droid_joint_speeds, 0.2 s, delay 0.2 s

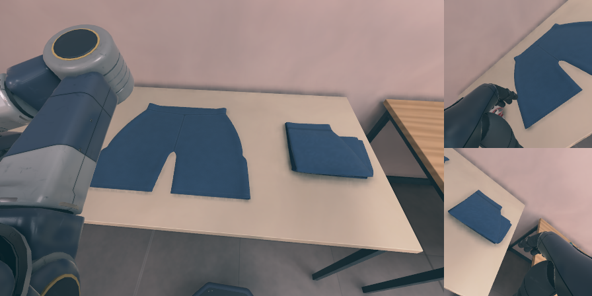R joints 93 69 -44 101 77 -100 -7, 369 -486 1120, 0 0 -100, 100 0 0, 96, tips 15 -12 123, 21 106 124, 4 106 125, -13 107 122, -28 104 102. L joints 10 105 91 110 -71 -102 -117, 320 476 1062, 0 0 -100, -100 -2 0, 96, tips 15 12 123, 21 -106 124, 4 -106 125, -13 -107 122, -28 -104 102. Torso joints 607. Base. Head 8 50. Camera 108 8 1464, 64 9 -77, 14 -99 0

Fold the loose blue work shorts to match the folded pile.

[0.01, 0.00, 0.01, 0.01, 0.01, 0.00, 0.00, 0.00, 0.000, 0.000, 0.000, 0.000, 0.000, 0.000, 0.000, 0.000, 0.000, 0.000, 0.000, 0.000, 0.000, 0.000, 0.000, 0.01, 0.00, 0.00, 0.01, 0.00, -0.01, -0.01, 0.00, 0.000, 0.000, 0.000, 0.000, 0.000, 0.000, 0.000, 0.000, 0.000, 0.000, 0.000, 0.000, 0.000, 0.000, 0.000, 0.000, 0.078, 0.237, -0.15, 0.00, 0.00]
